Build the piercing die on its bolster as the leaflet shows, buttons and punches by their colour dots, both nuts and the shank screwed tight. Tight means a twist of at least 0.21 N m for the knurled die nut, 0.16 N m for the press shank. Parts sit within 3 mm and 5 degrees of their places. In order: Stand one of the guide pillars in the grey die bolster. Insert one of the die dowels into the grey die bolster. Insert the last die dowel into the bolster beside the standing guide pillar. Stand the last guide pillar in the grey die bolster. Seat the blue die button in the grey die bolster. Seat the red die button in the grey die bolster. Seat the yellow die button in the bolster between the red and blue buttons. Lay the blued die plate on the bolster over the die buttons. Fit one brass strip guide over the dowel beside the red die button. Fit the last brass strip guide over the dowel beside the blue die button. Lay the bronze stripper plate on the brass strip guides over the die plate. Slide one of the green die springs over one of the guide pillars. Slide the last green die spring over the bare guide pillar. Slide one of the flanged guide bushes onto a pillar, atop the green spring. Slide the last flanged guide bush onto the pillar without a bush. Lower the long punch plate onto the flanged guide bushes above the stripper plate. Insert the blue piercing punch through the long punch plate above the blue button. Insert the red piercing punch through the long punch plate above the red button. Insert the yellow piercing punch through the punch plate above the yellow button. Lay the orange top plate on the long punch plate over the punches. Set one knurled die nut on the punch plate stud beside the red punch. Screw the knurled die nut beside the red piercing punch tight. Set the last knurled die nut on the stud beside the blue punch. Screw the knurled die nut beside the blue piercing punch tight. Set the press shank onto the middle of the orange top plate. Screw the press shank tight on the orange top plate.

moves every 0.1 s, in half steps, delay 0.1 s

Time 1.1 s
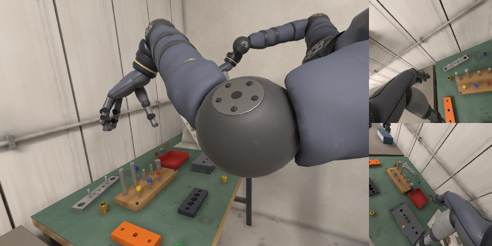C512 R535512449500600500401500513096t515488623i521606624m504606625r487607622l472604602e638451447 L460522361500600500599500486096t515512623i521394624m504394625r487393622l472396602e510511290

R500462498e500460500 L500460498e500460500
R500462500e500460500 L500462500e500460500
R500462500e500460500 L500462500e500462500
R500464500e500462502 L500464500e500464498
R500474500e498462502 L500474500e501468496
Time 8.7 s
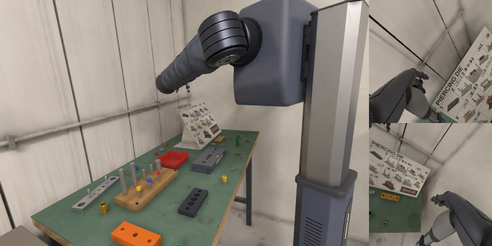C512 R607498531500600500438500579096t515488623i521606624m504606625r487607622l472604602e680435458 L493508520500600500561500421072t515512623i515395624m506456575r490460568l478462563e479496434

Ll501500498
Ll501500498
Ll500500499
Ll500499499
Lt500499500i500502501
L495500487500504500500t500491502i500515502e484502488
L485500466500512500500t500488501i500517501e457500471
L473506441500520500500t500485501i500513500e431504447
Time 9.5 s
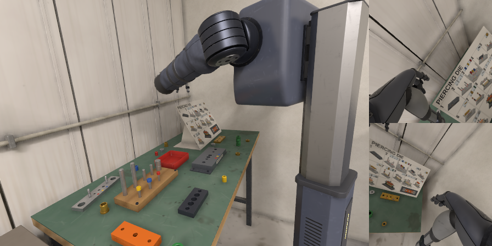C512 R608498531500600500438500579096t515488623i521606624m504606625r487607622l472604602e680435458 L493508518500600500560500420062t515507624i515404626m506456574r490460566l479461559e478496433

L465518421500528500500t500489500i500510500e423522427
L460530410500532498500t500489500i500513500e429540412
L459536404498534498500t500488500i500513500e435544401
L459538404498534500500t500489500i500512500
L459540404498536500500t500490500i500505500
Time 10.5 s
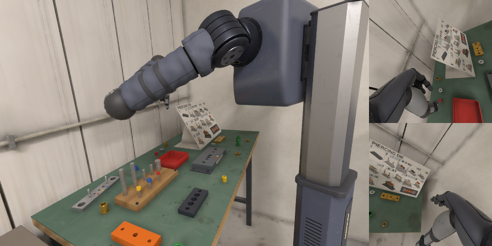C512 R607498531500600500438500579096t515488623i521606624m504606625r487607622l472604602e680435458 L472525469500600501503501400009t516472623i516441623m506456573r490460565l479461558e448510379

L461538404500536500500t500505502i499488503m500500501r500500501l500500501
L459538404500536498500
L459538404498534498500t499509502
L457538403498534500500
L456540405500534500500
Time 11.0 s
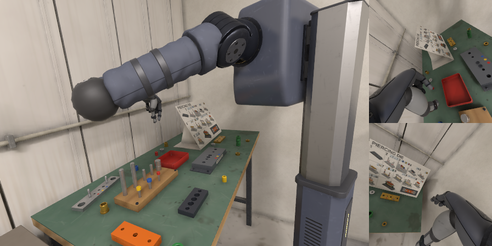C512 R607498531500600500438500579096t515488623i521606624m504606625r487607622l472604602e680435458 L461536442500600500470500405017t515476625i515431625m506456574r490460566l478461559e448504345

L458540406500534500500
L459538404498536500500
L459538404498536500500
L458540406500536500500
L458540406500536500500
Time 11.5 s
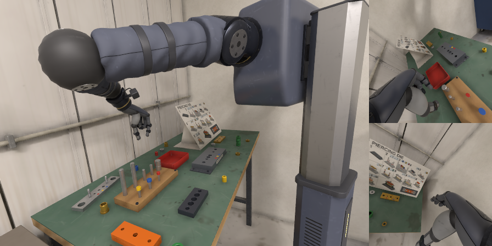C512 R607498531500600500438500579096t515488623i521606624m504606625r487607622l472604602e680435458 L450546416500600500441500419018t515476625i515431625m506456574r490460566l478461559e452487325

L459538404500536500500
L462536408500534500500
L466534417498530500500
L471528433498526500500
L478520448500520500500
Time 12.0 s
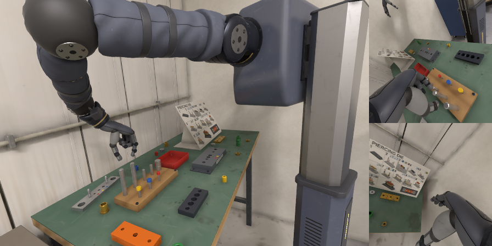C512 R607498531500600500438500579096t515488623i521606624m504606625r487607622l472604602e680435458 L440556392500600500420500440018t515476625i515431625m506456574r490460566l478461559e454475320

L488512469500512500500
L495504487
hold
hold
L502502502
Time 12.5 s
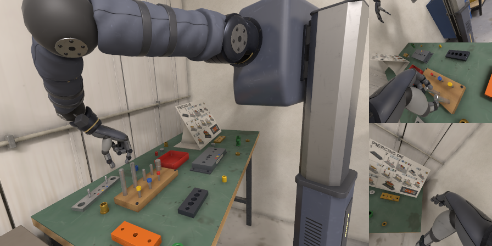C512 R607498531500600500438500579096t515488623i521606624m504606625r487607622l472604602e680435458 L437558386500600500415500447018t515476625i515431625m506456574r490460566l478461559e454474320

L499514506
L494526509
L495532505
L498536502
L500532500498500502500
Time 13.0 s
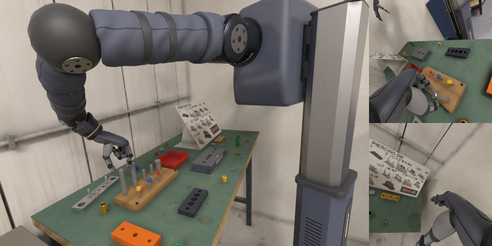C512 R607498531500600500438500579096t515488623i521606624m504606625r487607622l472604602e680435458 L437564387500600500415500447018t515476625i515431625m506456574r490460566l478461559e454480321

L500524500
hold
L502504500
hold
hold
Lt500494500i500504500
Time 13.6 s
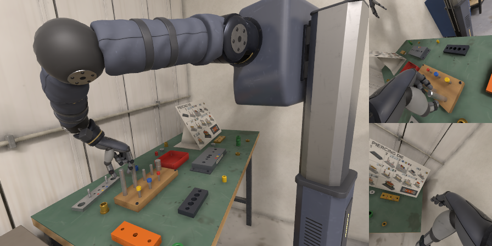C512 R607498531500600500438500579096t515488623i521606624m504606625r487607622l472604602e680435458 L437569387500600499415499447018t515476625i515431625m506456574r490460566l478461559e454484321

Lt500493500i500505500
Lt500493500i500505500
Lt500494500i500505500
Lt500495500i500505500
Lt500495500i500506500
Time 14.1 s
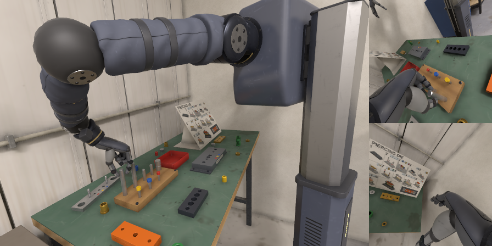C512 R607498531500600500438500579096t515488623i521606624m504606625r487607622l472604602e680435458 L437569387500600499415499447007t515468625i516437626m506456574r490460566l478461559e454484321

Li501506500
Lt500495498i501505498
Lt501487496i502511496m500500498r500500498l501500498
Lt502480493i503517493m500500497r500500497
Lt502480493i503518493m500500497l501499497
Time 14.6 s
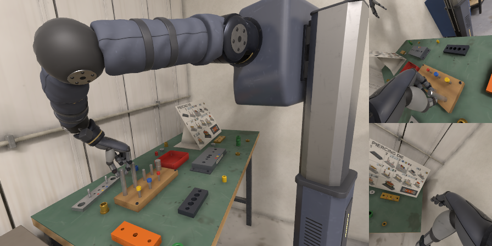C512 R607498531500600500438500579096t515488623i521606624m504606625r487607622l472604602e680435458 L437569387500600499415499447003t515466625i516440626m506456573r490460565l479461558e454484321

Li503519493m500500497r500500497
Lm500500497r500500497l501500498
Lm500500497r500500497l500500498
Lt503481493m500500497r500500497l500500498
L500496500
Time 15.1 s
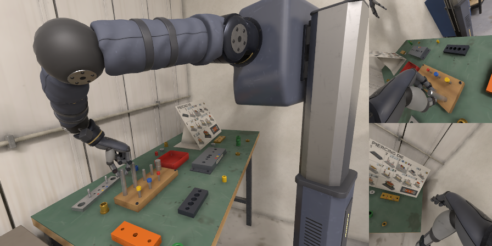C512 R607498531500600500438500579096t515488623i521606624m504606625r487607622l472604602e680435458 L437569387500600499415499447002t514465624i518440626m506456568r490460561l479460555e454484321

L500480500m500500497r500499497l500499498
L500460500
L500440500t504481493m500500497l500499498
L504422503
L509406506m500499498r500499499l500499499
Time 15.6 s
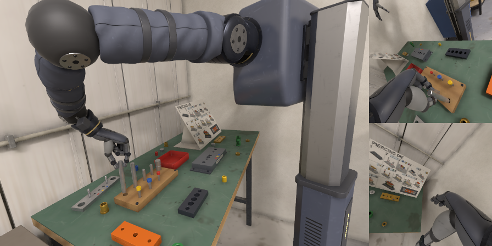C512 R607498531500600500438500579096t515488623i521606624m504606625r487607622l472604602e680435458 L437559387499600499415499447002t515465624i518440626m506456564r490459557l478459552e454478320

L518400512
L532404521
L549414531500500498500t504481493r499499499e512464490
L565434540
L576456548
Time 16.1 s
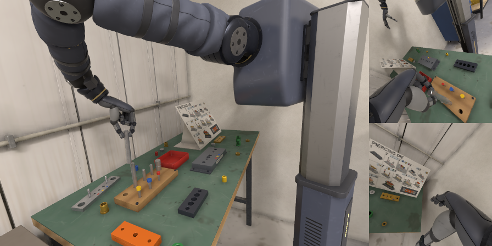C512 R607498531500600500438500579096t515488623i521606624m504606625r487607622l472604602e680435458 L444536392499600499415499447002t515465624i518440626m506455563r490458556l478458551e457463318

L583476554
L586490559
L588498559
L588500557
L588498557
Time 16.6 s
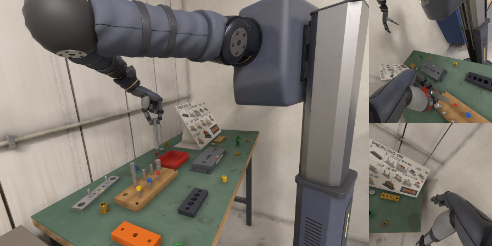C512 R607498531500600500438500579096t515488623i521606624m504606625r487607622l472604602e680435458 L468530409500600499415499447002t515465624i518440626m506455563r490458556l478458551e454474320

L588498559t505481493r500499500
L590498560
L590500560
L588508557
L585520554
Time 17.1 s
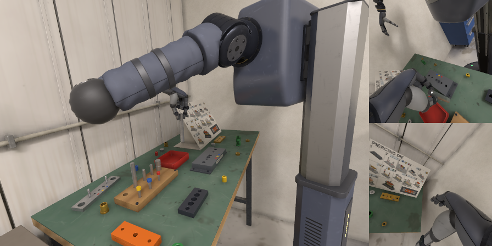C512 R607498531500600500438500579096t515488623i521606624m504606625r487607622l472604602e680435458 L492530425500600499415500447003t517465624i518440626m506455563r490457556l478458551e450505341

L576540548502500498500
L567560543
L549576531
L533586519
L518582510
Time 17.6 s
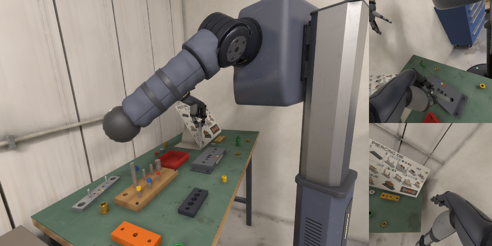C512 R607498531500600500438500579096t515488623i521606624m504606625r487607622l472604602e680435458 L510545437500600500415500447003t517465624i518440626m506455563r490457556l478458551e454521359

L509570504
L502552500
L500536498
L500520498
hold
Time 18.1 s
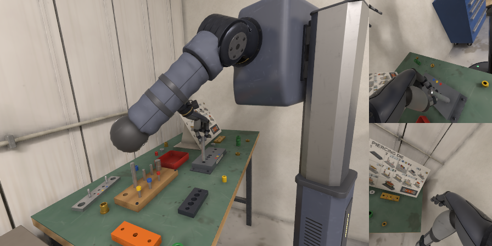C512 R607498531500600500438500579096t515488623i521606624m504606625r487607622l472604602e680435458 L512561438501600500415501447003t517465624i518440626m506455563r490457556l478458551e459527356

hold
hold
L497500504504500503500
L497500505505500503500
L499502504504500501500
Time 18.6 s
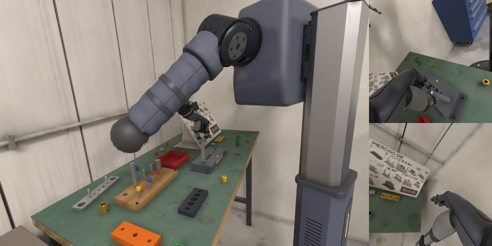C512 R607498531500600500438500579096t515488623i521606624m504606625r487607622l472604602e680435458 L511561438499600502415500447003t517465624i518440626m506455563r490457556l478458551e460528356

L500506502502500500500
L500508500
L500508498
hold
hold
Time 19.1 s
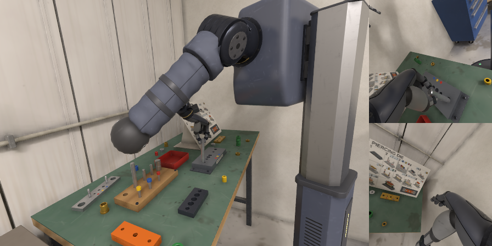C512 R607498531500600500438500579096t515488623i521606624m504606625r487607622l472604602e680435458 L512563439499600503415501447002t517465624i518440626m506455563r490457556l478458551e460528355

hold
L498496500
L498488500
hold
hold
hold
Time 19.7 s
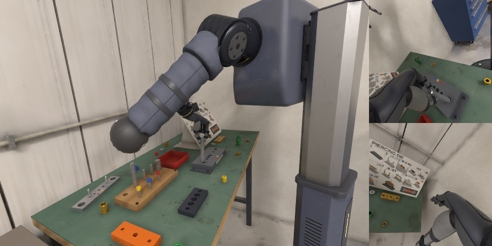C512 R607498531500600500438500579096t515488623i521606624m504606625r487607622l472604602e680435458 L511561439499600503415501447002t518465624i518440626m506455563r490457556l478458551e460528355

L500498500501500496500
L500498500501500494500
L500502500
L500506500500500498500
L500508500
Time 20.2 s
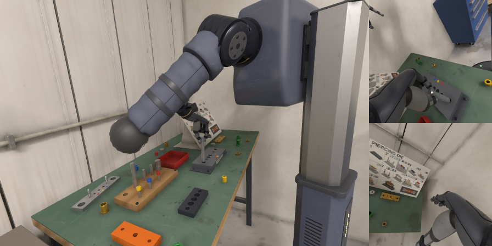C512 R607498531500600500438500579096t515488623i521606624m504606625r487607622l472604602e680435458 L511561439502600504415503447002t518465624i518440626m506455563r490457556l478458551e460527355

L500508500
hold
hold
Lt502482493
hold
